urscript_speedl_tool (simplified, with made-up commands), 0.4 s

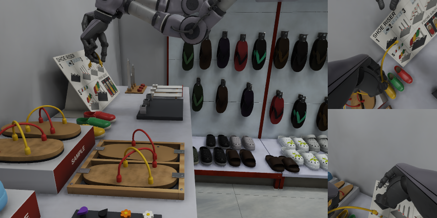R -317 35 1053, -12 78 -61, -98 -17 -3, 7, tips 15 31 124, 22 60 125, 5 45 64, -12 42 56, -28 40 51. L -238 123 890, 23 96 -16, 95 -26 -18, 3, tips 15 -38 123, 21 -56 125, 5 -57 125, -12 -42 56, -28 -39 51. Base. Camera 390, 0 34 94, 100 0 0

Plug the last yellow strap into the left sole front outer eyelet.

right: speedl(in_tool([-0.017, -0.044, -0.014, -0.02, 0.10, -0.23]), a=5)
right: rq_move(227)
right: set_thumb([-0.002, 0.003, 0.000])
right: set_index([0.000, 0.000, 0.000])
right: set_middle([0.000, -0.001, 0.019])
right: set_ring([0.000, -0.002, 0.015])
right: set_little([0.001, -0.005, 0.014])
left: speedl(in_tool([-0.126, 0.112, 0.147, 0.17, 0.17, -0.65]), a=5)
left: rq_move(255)
left: set_thumb([0.002, -0.007, -0.005])
left: set_index([0.000, 0.000, 0.000])
left: set_middle([0.000, 0.004, -0.003])
left: set_ring([0.000, -0.002, 0.000])
left: set_little([0.000, 0.000, 0.000])
set_base([0.000, 0.000, 0.000])
